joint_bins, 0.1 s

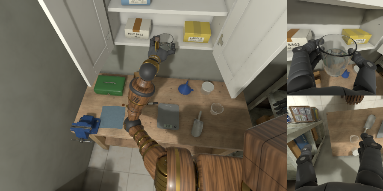R joints -5 145 117 -39 64 107, 436 -370 449, 0 0 -100, 0 100 0, 126, tips 0 -75 145, 23 74 147, 0 74 147, -23 74 147. L joints 48 32 119 -138 78 -80, 663 292 618, 95 -27 -14, -27 -96 0, 65, tips 0 46 145, 23 -37 147, 0 -37 147, -23 -37 147. Torso joints 858. Camera 26 314 1145, 51 8 -85, 11 -99 -2

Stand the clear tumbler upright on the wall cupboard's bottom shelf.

128 128 128 128 128 128 255 128 128 128 128 128 128 128 128 128 128 128 128 130 126 127 127 130 127 102 128 128 128 128 128 128 128 128 128 128 128 128 128
